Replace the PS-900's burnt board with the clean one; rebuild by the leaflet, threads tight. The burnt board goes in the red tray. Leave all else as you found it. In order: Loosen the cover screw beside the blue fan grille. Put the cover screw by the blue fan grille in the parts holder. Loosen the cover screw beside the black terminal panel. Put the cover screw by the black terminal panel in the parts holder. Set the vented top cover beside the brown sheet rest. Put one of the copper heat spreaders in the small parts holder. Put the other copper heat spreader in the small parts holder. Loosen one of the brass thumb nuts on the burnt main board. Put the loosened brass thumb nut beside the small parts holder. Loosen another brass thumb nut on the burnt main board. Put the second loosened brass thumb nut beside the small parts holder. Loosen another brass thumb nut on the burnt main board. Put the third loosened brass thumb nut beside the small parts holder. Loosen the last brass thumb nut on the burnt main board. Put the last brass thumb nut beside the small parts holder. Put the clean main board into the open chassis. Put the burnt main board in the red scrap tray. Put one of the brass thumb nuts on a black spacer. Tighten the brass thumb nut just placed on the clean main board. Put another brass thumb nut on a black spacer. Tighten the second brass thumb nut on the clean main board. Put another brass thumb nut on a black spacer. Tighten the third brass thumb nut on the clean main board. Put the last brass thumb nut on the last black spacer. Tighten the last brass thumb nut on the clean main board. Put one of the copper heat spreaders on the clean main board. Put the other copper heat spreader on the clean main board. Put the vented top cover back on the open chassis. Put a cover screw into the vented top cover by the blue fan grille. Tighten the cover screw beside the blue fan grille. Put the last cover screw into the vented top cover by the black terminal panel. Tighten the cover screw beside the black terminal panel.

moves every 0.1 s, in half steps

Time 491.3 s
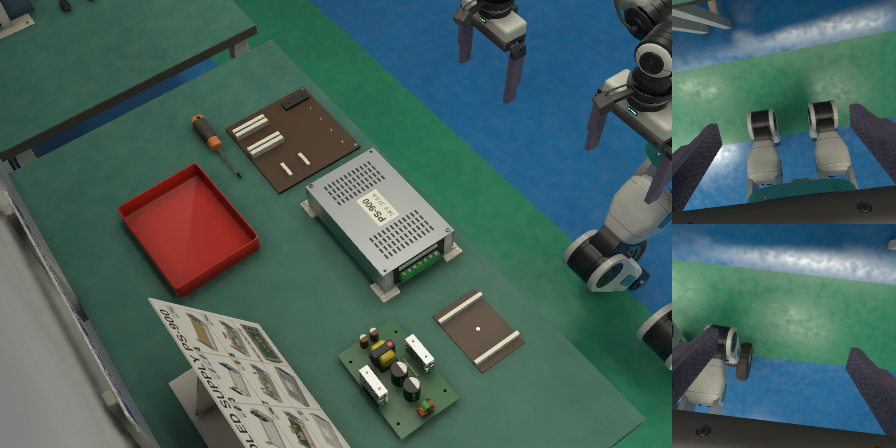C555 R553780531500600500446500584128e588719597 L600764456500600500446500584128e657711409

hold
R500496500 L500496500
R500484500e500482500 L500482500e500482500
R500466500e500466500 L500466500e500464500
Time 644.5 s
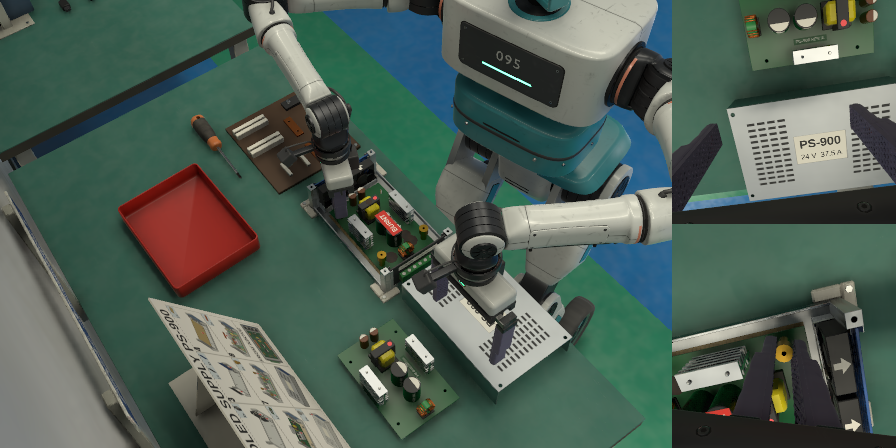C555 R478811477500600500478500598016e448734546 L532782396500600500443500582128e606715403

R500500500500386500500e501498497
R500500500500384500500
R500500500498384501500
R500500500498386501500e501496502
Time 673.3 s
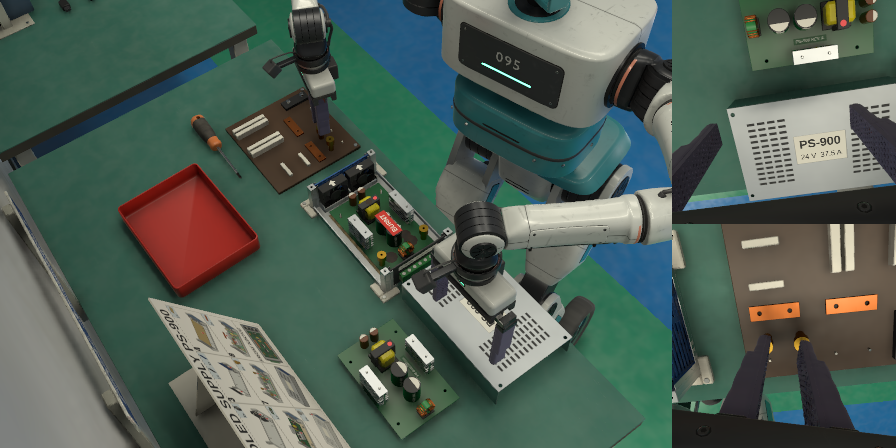C555 R469804526500600499475501597028e463739601 L532782396500600500443500582128e606716404

R525480429502604499500e448472419
R525482429500606500500e454466418
R522484428500606500500
R527490428499606498500
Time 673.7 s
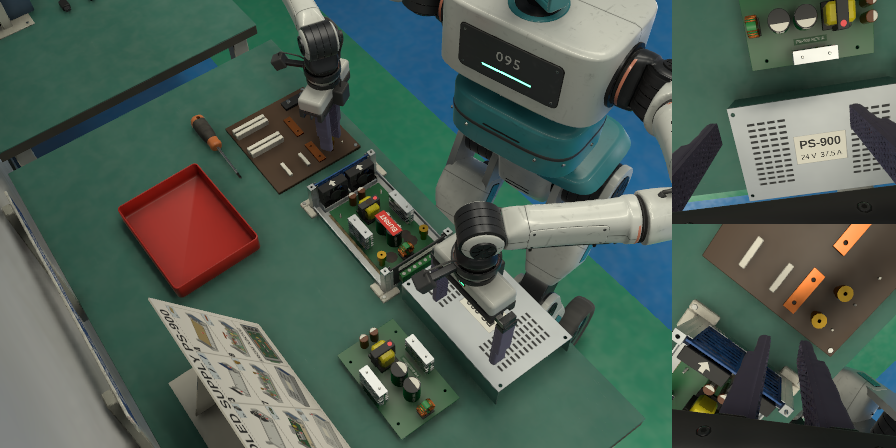C555 R474800513499600501542500591028e453733582 L532782396500600500443500582128e606716404

R526496427497606499500
R526500427498606501500e481476418
R524500427498606501500
R524498427498606501500
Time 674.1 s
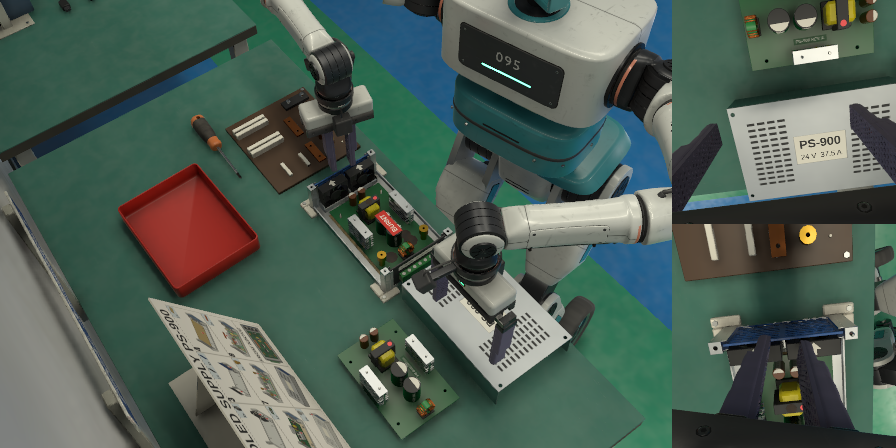C555 R481799495500600501597500524028e449728562 L532782396500600500443500582128e606716404

R527500428497606499500
R526500427497606499500e504482419
R526500427500606500500e509478419
R526500427500606500500
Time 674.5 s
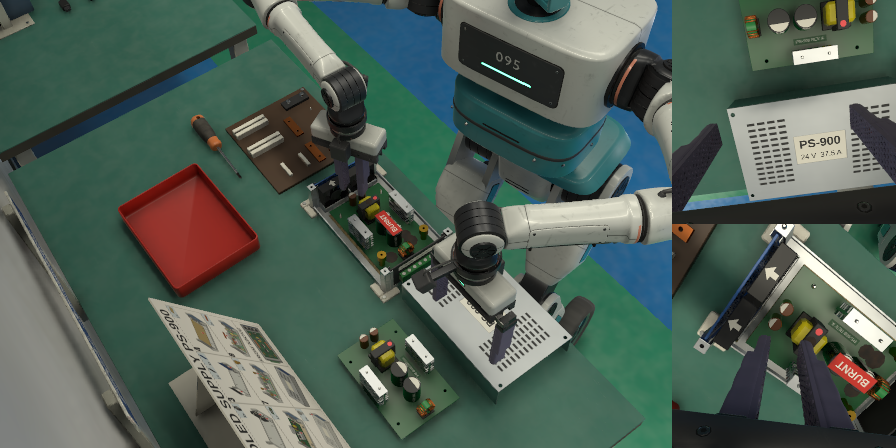C555 R487799479500600501585500447028e450725544 L532782396500600500443500582128e606716404

R524500427498604501500
R524500427498604501500
R524500427498606501500
R526500427498606501500e530482431
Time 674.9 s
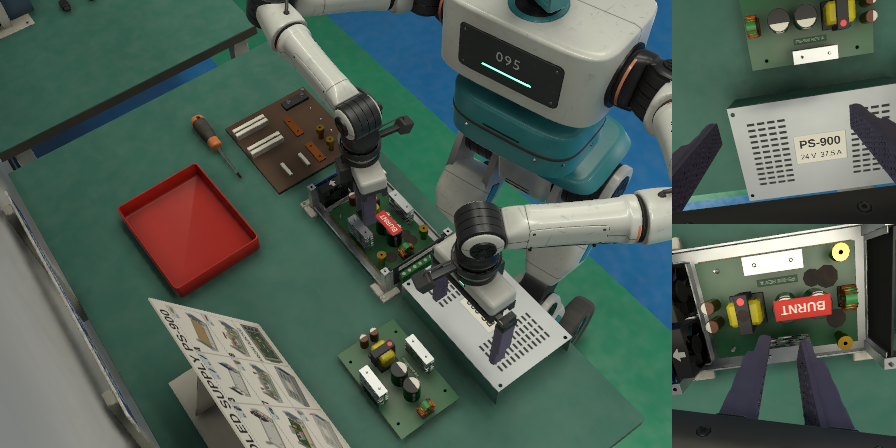C555 R492799463500600501522501402028e454723527 L532782396500600500443500582128e606716404

R525504429498604501500
R523508435498598501500
R517524453498572501500
R509532473497542499500
